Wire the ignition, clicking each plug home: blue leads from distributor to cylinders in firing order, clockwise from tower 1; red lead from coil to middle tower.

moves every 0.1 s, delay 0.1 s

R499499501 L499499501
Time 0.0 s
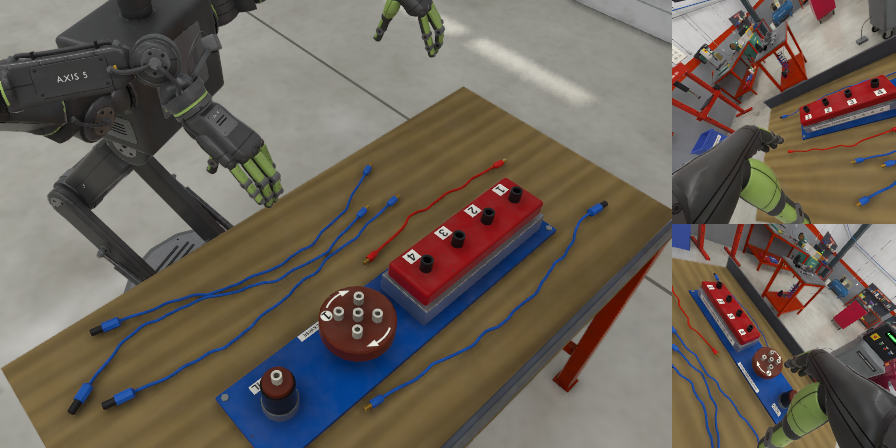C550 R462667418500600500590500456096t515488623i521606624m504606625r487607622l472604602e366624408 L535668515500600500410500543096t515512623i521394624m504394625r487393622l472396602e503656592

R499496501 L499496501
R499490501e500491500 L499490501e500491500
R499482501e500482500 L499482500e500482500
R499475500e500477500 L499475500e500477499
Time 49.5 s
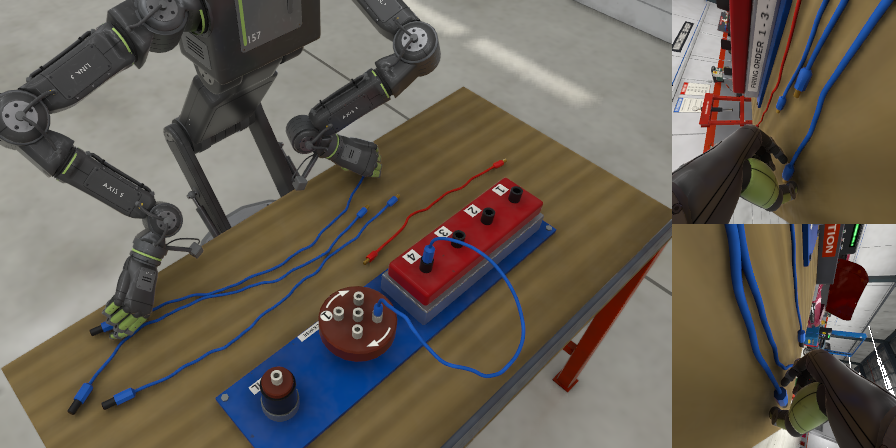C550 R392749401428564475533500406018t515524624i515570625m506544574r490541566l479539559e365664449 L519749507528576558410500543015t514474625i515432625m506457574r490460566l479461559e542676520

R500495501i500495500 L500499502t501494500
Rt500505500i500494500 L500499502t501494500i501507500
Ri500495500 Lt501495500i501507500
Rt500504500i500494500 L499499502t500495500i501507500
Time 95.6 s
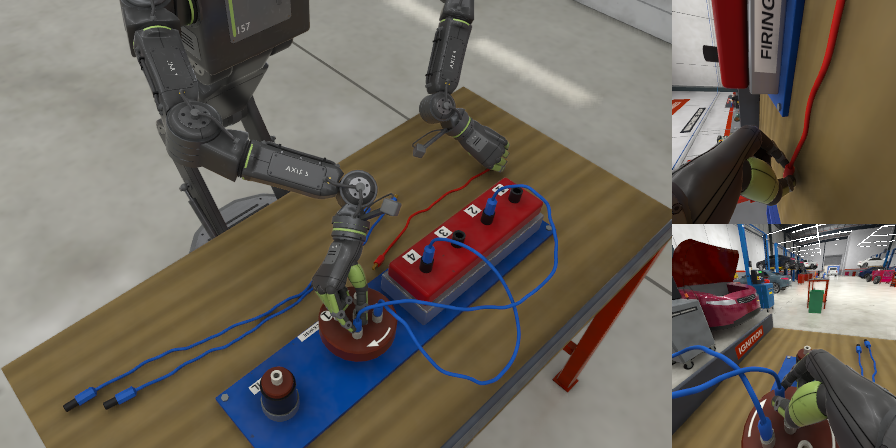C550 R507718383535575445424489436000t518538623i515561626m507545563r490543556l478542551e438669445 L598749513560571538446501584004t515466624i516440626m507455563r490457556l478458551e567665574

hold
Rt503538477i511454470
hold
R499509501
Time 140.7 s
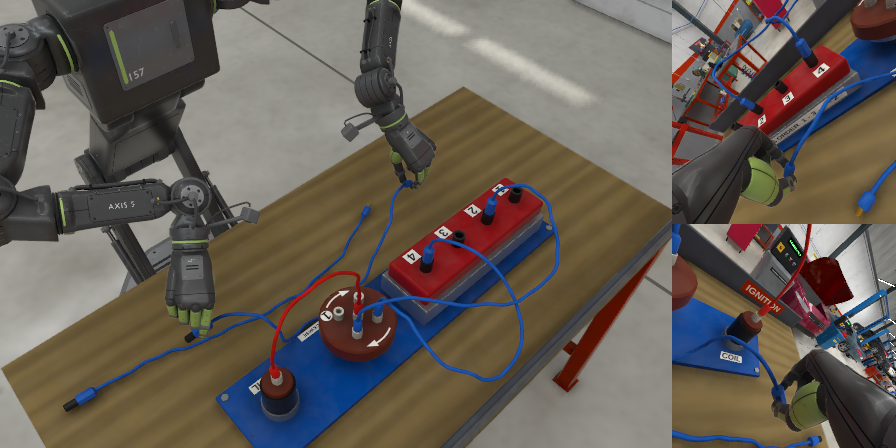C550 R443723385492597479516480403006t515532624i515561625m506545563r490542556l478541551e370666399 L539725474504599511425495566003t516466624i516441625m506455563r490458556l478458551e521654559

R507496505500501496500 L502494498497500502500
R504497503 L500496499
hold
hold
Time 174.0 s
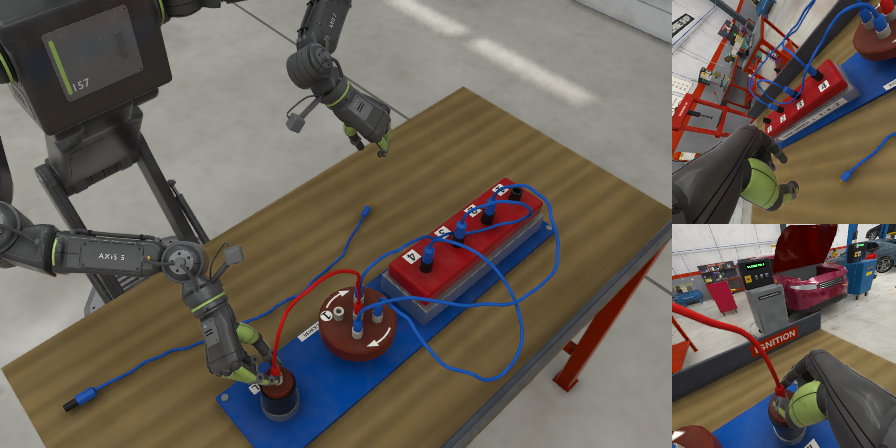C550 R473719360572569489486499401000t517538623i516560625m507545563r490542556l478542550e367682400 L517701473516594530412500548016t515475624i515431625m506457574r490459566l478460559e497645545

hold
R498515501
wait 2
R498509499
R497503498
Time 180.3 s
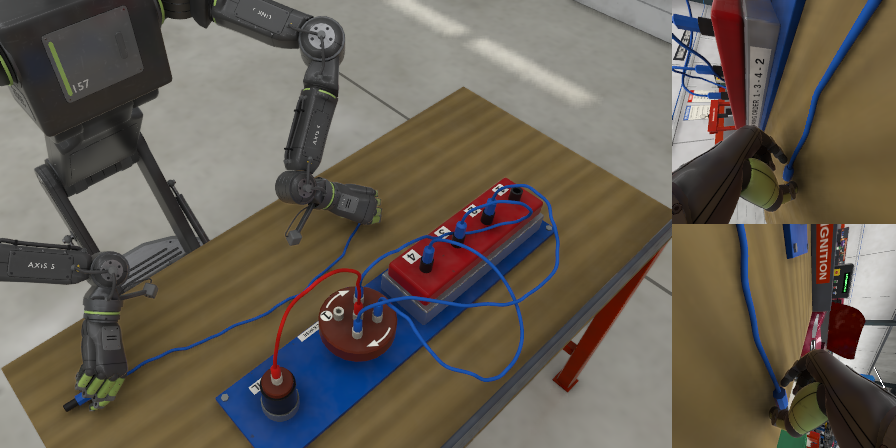C550 R390748365445571456562500421019t515523624i515571625m506543574r490540566l479539559e338674391 L517749474530571564409500542016t514475624i515431625m506457574r490459566l478460559e492669515

Li501501501
hold
Lt503500500
Rt500504500i500496500 Lt502495500i501505500
R499498501 L499501502i501506500
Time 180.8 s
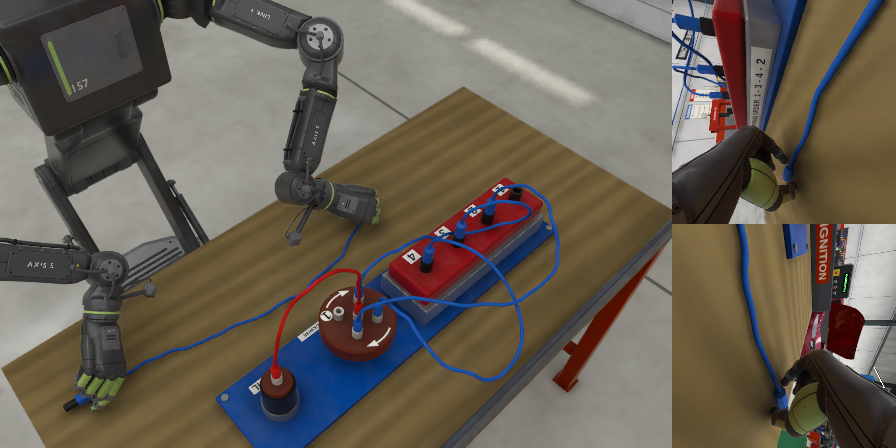C550 R390748365445571456562499421018t515524624i515571625m506543574r490540566l479539559e338674391 L517749474530570564409501542015t514475624i515432626m506457574r490459566l478460559e492670514

R499496501t500504500i500495500 L499499502
R499496500t500504500i500495500 L499498502t501495500i501507500
Ri500495500 Lt500496500i501507500
Rt500503500i500495500 Lt500496500i501507500
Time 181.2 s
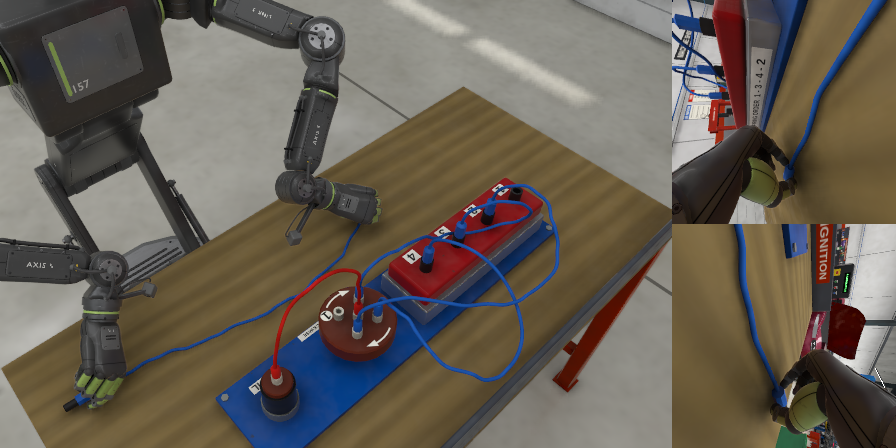C550 R390748365445571457562500421010t515529624i515565625m506543574r490540566l479539559e337673391 L517749474530571564409500542006t515468624i515438626m506457574r490459566l478460559e492669515

Rt500503500i501495500 Lt500495500i501508499
Rt500504500i501495500 Lt500499500i500504499
Rt500502499i500497499 Lt501491497i502511496m500500499r500500499l500500499
R500498501t501510497i502489496m500500498r500500498l500500499 Lt502485495i503516494m501500497r500500497l500500497
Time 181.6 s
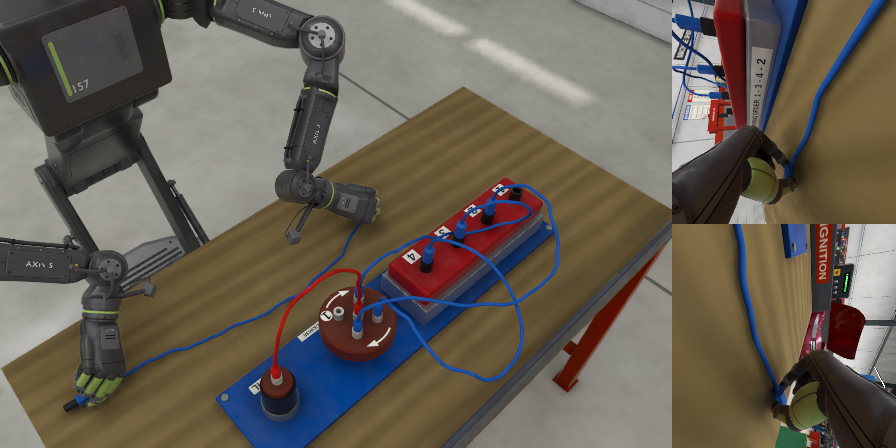C550 R390748365445571457562500421008t515530624i516562626m506543574r490540566l479539559e337673391 L517749474530571564409500542004t515468625i516441626m506457574r490459566l478460559e492669515

R500496501t502520493i503479492m500500497r500500497l500500497 L499495501i503514495l501500497
R500493501500501499500t503530488i505472487m500500497l501500497 L499490501498499500500t502484494i503516494m500500497r500500497
R502489500500502497500m500500497r500500497e500493498 L498480502495498500500t501486495i502514495m500500497r500500497l501499498e505487508
R505484498501503495500t503530487i505473487m500500497r500500497l501501497 L495471504491496500500m500500497l500499498e507483513
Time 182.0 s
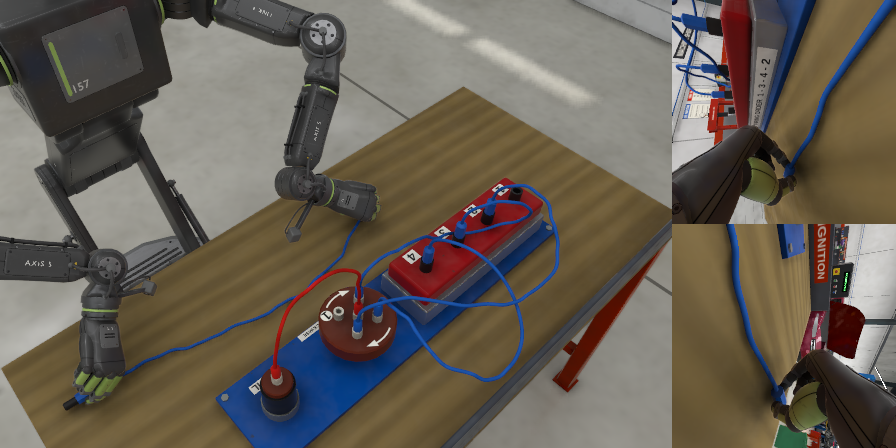C550 R391745364445572457561499420005t515532624i516560625m506543571r490540563l479539557e337672390 L516745474529573562409501541003t515467624i517442626m506457570r490460562l479460556e493666517

R508478497501504492500t504529488m500500497 L491461504487494499500m500500497r500500497l500500498e508480519
R511473496501505489500i504472487m500500497r500500497 L487454503485493499500t502486496m500500497r500500497l500500498e508478523
R515469495502507486500m500500497r500500497l500500498 L484450497483492500500t502485495i502516494m500500497l500499498e505481517
R519466494502508484500 L482449490482492500500t503481493i503519492m500500497r500499497l500499498e503483512
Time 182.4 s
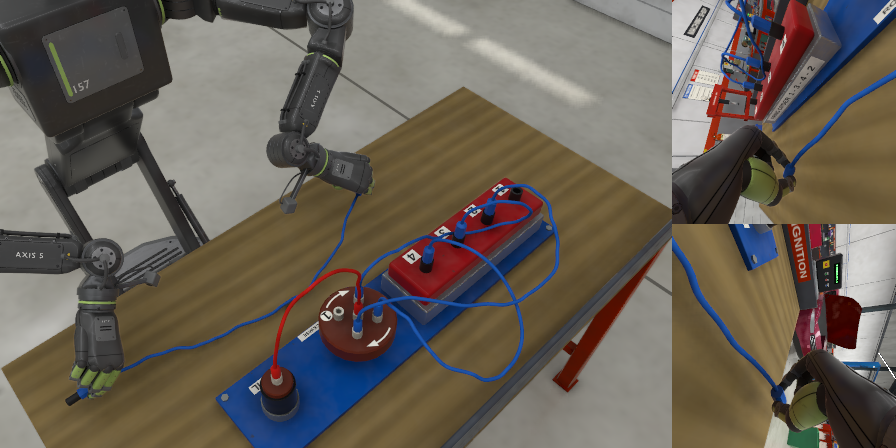C550 R396735363454581463553492416005t514532624i516560625m507544567r490540559l479540554e334667389 L511727474524585547405510530003t515467624i517442626m506456566r490460559l479459553e496657527

R523463493502508483500t505529488m500500497r500501497l500500498 L482450482483492499500t503478492i503522491m500500497l500499498e501483501
R525463493503509483500e502495499 L484453476483492499500t503475490i503525489m500499498e499484492
R526462494503509482500e506490498 L485456469482492500500t504473489i502527487m500499498r499499499e498485484
R526463496502509483500m500501498r499501499l500501499 L487460465482492500500t506481493i499521491r499499499e495485479
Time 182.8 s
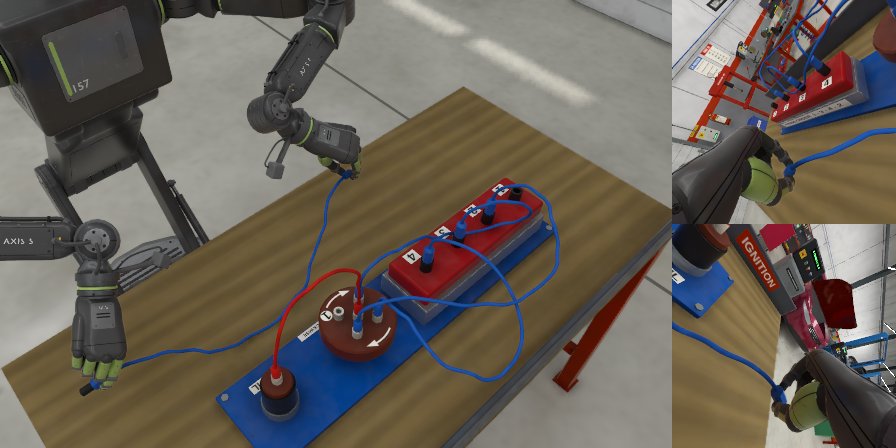C550 R407720360473592471539483409005t515532624i516560625m507544564r491541557l479540552e335663388 L504707462521595525403517515002t512465623i519442626m506456563r490459557l478459551e496650525

R527462497501509483500 L489464461483492499500t508487496i500514494m500499499l500499499e494487476
R528463498502509482500 L491468458482492499500i502514495r500499499e492489473
R528464499502508482500r500502499l500501500 L492472455482492499500i502513495
R528463502502508483500 L494475453482492499500t501484495i502515495
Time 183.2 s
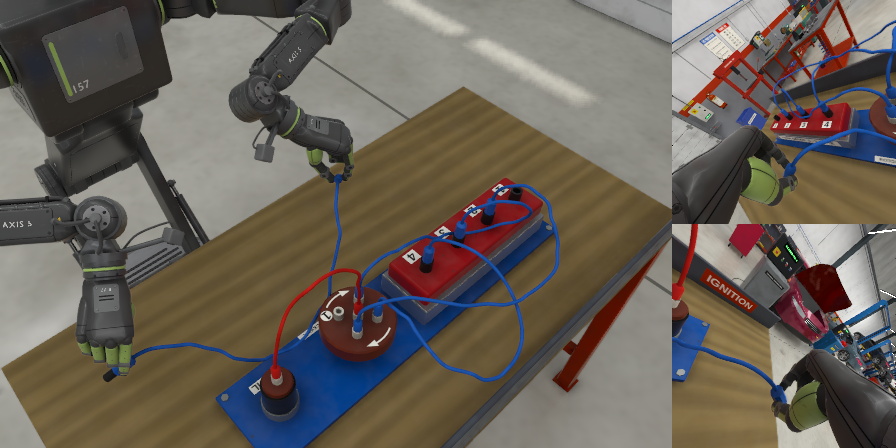C550 R419706359492597476523478405006t515532624i516560625m507545563r490542556l479541551e339660388 L500694446520598504402520500004t518467624i516442626m506455562r490458556l478458550e494646517

R527464504502509483500 L496481452482492499500r500499500
R528465506502508482500 L497486450482492499500t500481493i503518493
R527467509502508483500 L498492449481493499500t501478492i504522491
R525469512502507485500e520492503 L499499449481493499500t502476490i505525489e480508466
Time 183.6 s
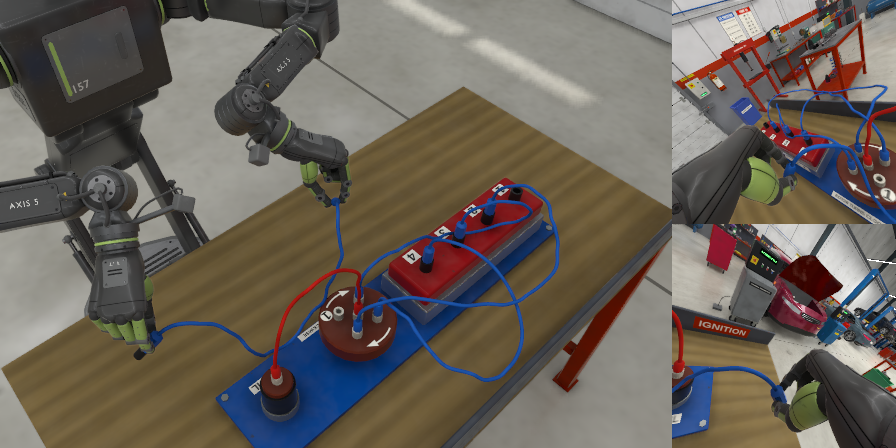C550 R433689361517596479503478402006t515532624i516560625m507545563r490543556l478542551e348657389 L499687420522595478404518481003t517466624i516442626m507455562r490457556l478458550e486647499

R523472514501506488500 L501509451481492499500t502473488i505527487e479511469
R521475516501505490500t506529488 L501518454481492499500t503470487i506530485
R518479518501503493500 L502528463482493499500
R515482518500502496500 L502533473481493499500
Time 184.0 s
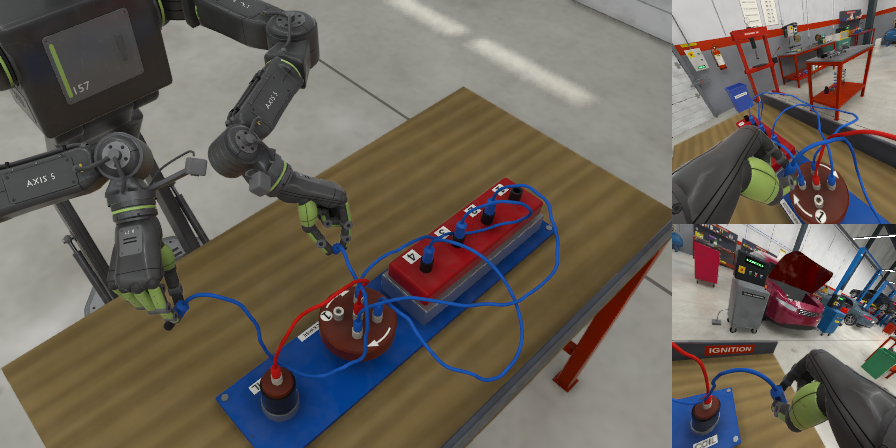C550 R443679367530593479493480402006t516532624i516560625m507545563r490543556l478542551e356654390 L500694399527586457407512466003t517466624i516442626m507455562r490457556l478458550e477654487

R511487517 L501535484482493499500t502471487
R509489516 L500533492483493499500
R506492515 L500527498487494499500t501474489i505527487
R504495513e507495502 L499521500491496499500t500482493i503519492r500500499e495514499
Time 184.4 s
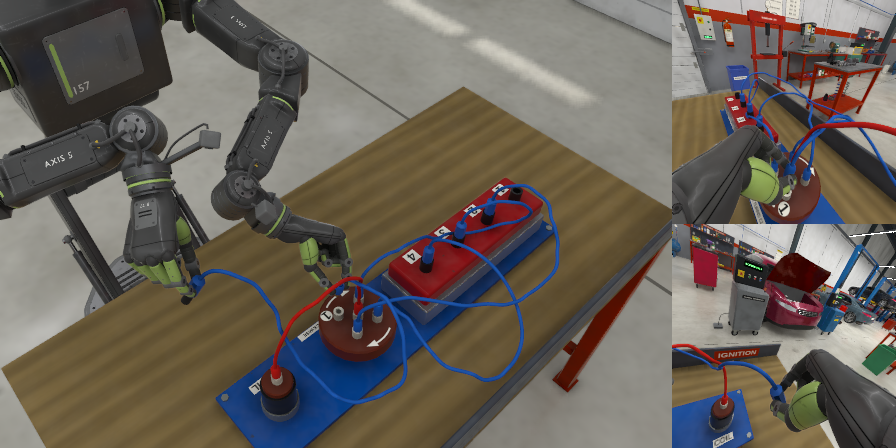C550 R447675374531593479491480402006t517532624i516560625m507545563r490543556l478542551e362652392 L500708393533573441411504454003t517466624i516442626m507455562r490457556l478458550e474665484

R502497509 L499514501t500487496i503514495
R500498505 L500508501498500500500
R500499503
Lt500486495
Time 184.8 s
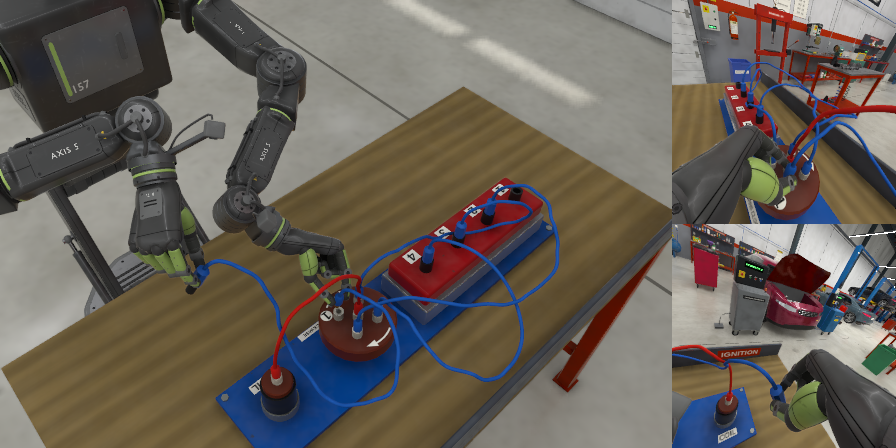C550 R448674376531593479492480402006t517532624i516560625m507545563r490543556l478542551e363651392 L500712393535570438412502453004t517467624i517441626m506455562r490457555l478458550e473668484

hold
Rt502530487
hold
hold
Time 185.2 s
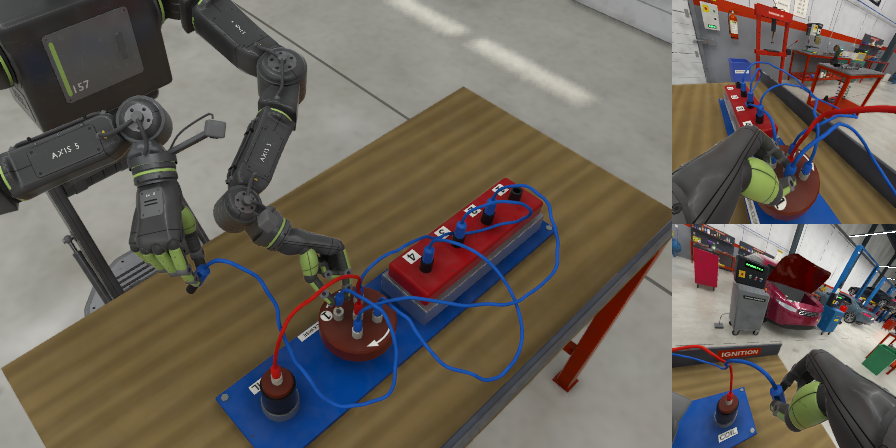C550 R448674376531593479492480402006t517532624i516560625m507545563r490543556l478542551e363651392 L500712393534571438412502453004t516466624i517441626m506455562r490457555l478458550e473668485

L499500502498500498500
L499501502497500497500
L498502503495500496500
L498502502493500494500e499515504
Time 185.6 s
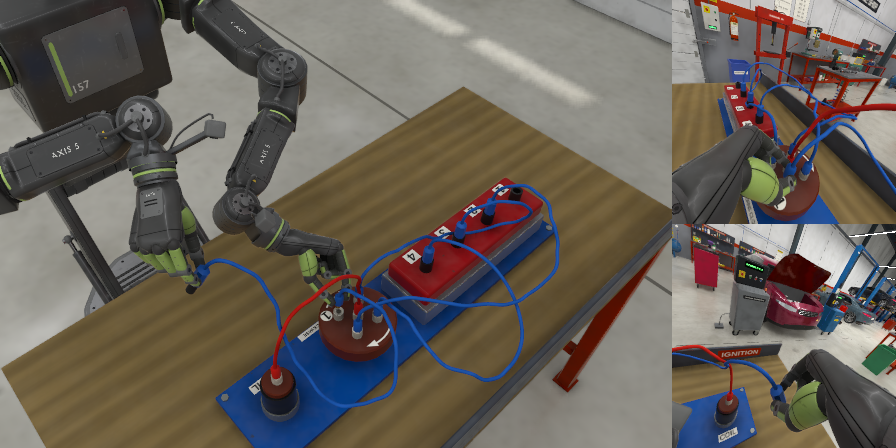C550 R448674376531593479492480402005t517532624i516560625m507545563r490543556l478542551e363651392 L500713393537566435412503453004t516466624i517441626m506455562r490457555l478458550e474669485

L499502502493500495500
L499501502495500496500t501485495i501516494l500501501e498513503
Lt501486496i501515495
hold
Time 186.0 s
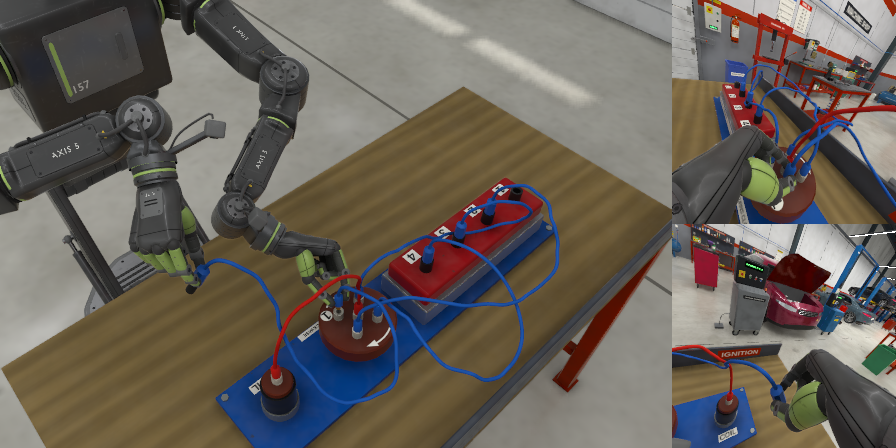C550 R448674376531593479492480402005t517532624i516560625m507545563r490543556l478542551e363651392 L500713393541559431412505453004t516466624i516441626m507455562r490457555l478458551e473674487

hold
hold
hold
L500500502500500499500
L500502502501500498500e496508499
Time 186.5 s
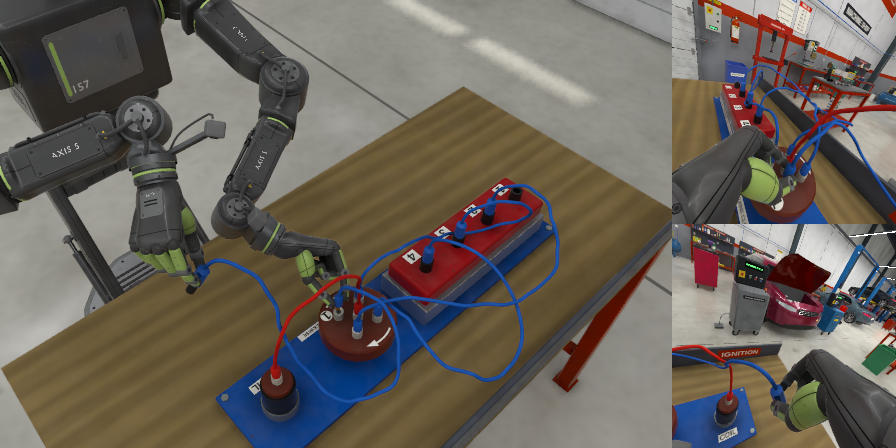C550 R448674376531593479492480402005t517532624i516560625m507545563r490543556l478542551e363651392 L500713393541559431412506453004t516466624i516441626m507455562r490457555l478458551e473674487

L500503501e495510499
L500503501e496509499
L500504501e496509500
L499505502e496509500
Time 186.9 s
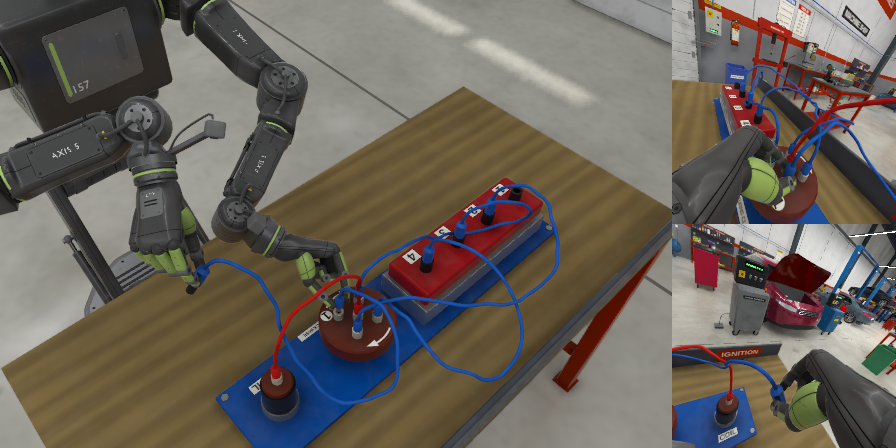C550 R448674376531593479492480402005t517532624i516560625m507545563r490543556l478542551e363651392 L500715393542560431412507453004t516466624i516441626m507455562r490457555l478458551e472677487

L499503501
hold
hold
hold
L500500502
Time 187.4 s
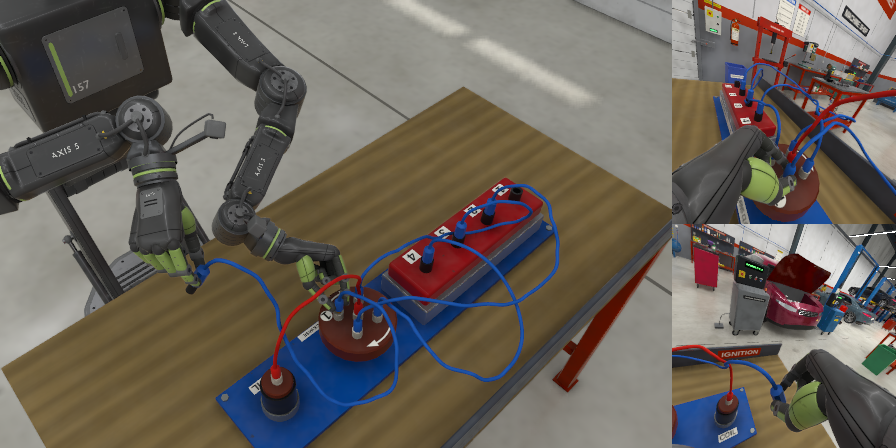C550 R448674376531593479492480402005t517532624i516560625m507545563r490543556l478542551e363651392 L500717393542559431412507453004t516466624i516441626m507455562r490457555l478458551e472680487

Rt502529488 L499503502t501481493i504521491r500500501
L499504501t501480492i504522490
L499504501t501478492i504524490
L499507501
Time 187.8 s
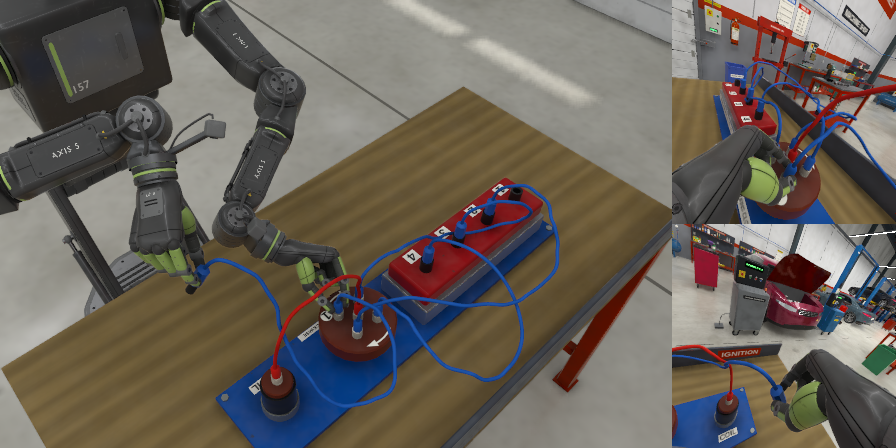C550 R448674376531593479492480402006t516532624i516560625m507545563r490543556l478542551e363651392 L500718393542559431412507453003t516466624i519442626m506455562r490457556l478458551e471681487

L498512501t502473489i502527487
L496515501t503469486i506532484e491513499
L496518501t502466483i507536480e491515500
L496516499t503463480i509540476e492511498
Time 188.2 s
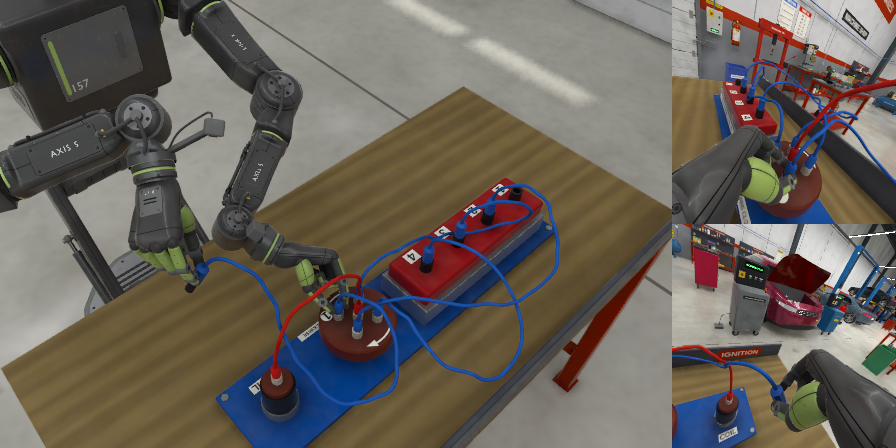C550 R448673377531593479492480402006t516532624i516560625m507545563r490543556l478542551e363651392 L500720393543558431413508452002t519465624i516441626m506455562r490457556l478458551e469684487

L496516498t503459477i509543472
L498515498t503458475i509545470
L499515498
L500515499t503460476
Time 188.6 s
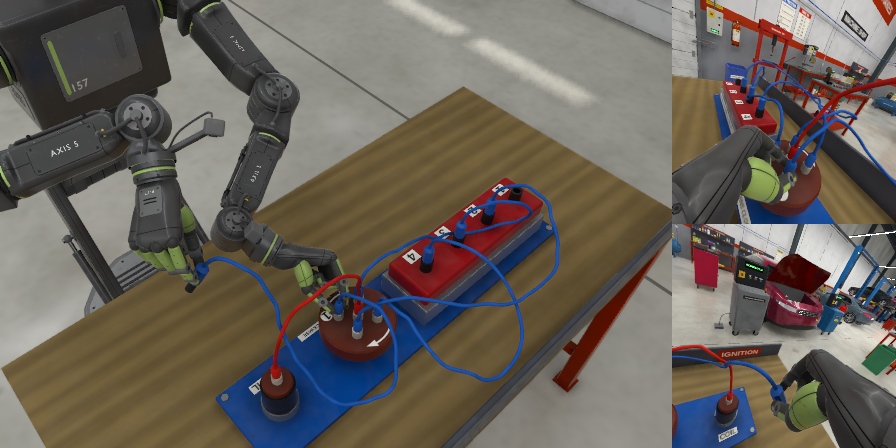C550 R448674377531593479492480402006t516532624i516560625m507545563r490543556l478542551e363651393 L499720393543557431413509452000t519462623i516439626m506455562r490457556l478458551e468684487

L500515500
hold
hold
L501505501
L502496502
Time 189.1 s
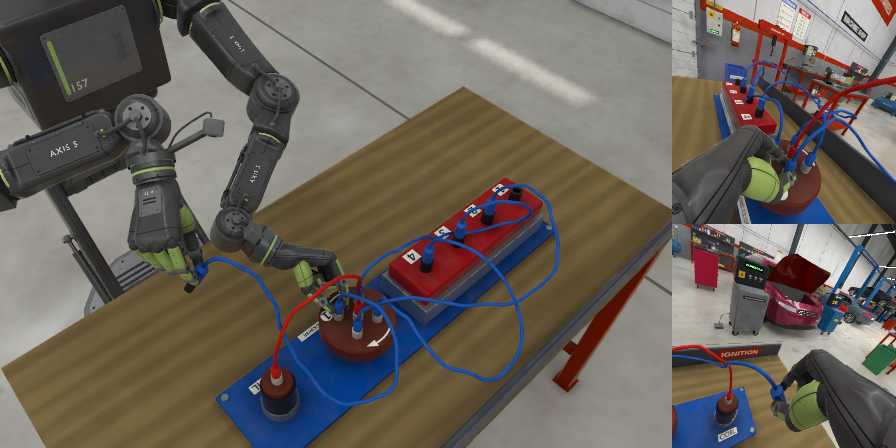C550 R448674376531593479492480402006t516532624i516560625m507545563r490543556l478542551e363651393 L499720393543558431412509453000t519462623i516439626m506455562r490457556l478458551e469684487

L502496501
L502497502
hold
hold
